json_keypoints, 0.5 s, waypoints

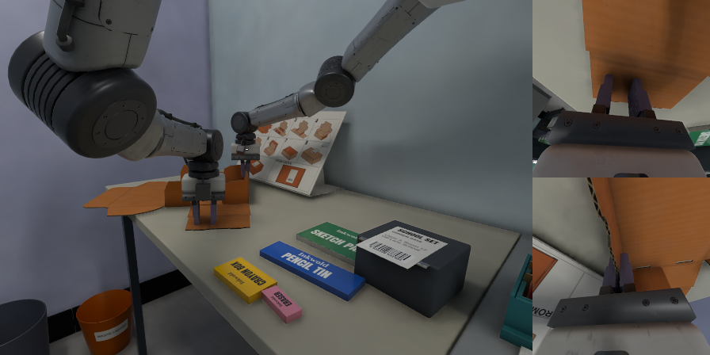R 635 -219 55, 0 1 -100, 59 81 1, 3. L 456 51 15, 1 1 -100, -57 -82 -1, 27. Base. Camera -85 368 260, 70 -67 -23, -69 -72 1
{"right": {"points": [634.2, -220.0, 174.6, 628.1, -228.3, 54.5, 641.4, -210.0, 54.7]}, "left": {"points": [454.6, 49.7, 135.3, 442.3, 32.0, 14.9, 469.0, 70.3, 15.6]}, "base": [0.0, 0.0, 0.000]}

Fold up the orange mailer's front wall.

{"right": {"points": [629.1, -231.4, 174.6, 624.5, -241.5, 54.7, 635.3, -224.6, 54.5]}, "left": {"points": [431.2, 27.1, 126.2, 417.8, 6.7, 6.1, 444.8, 48.4, 6.3]}, "base": [-0.1, 0.0, 0.000]}
